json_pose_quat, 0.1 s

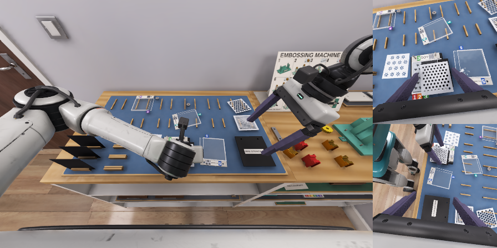R 382 -236 1022, 0 34 -94, 100 1 0, 120. L 383 19 895, 50 0 -87, 1 -100 0, 109. Base. Head 0 50. Camera 147 0 1353, 64 0 -77, 0 -100 0
{"right": {"position": [0.382, -0.236, 1.022], "rotation": [0.123, -0.693, -0.700, -0.124], "gripper": 0.120}, "left": {"position": [0.383, 0.019, 0.895], "rotation": [0.001, -0.966, -0.005, -0.259], "gripper": 0.109}, "base": [0.000, 0.000, 0.000], "head": [-0.001, 0.874]}

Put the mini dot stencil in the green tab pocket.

{"left": {"gripper": 0.117}, "head": [0.002, 0.873]}
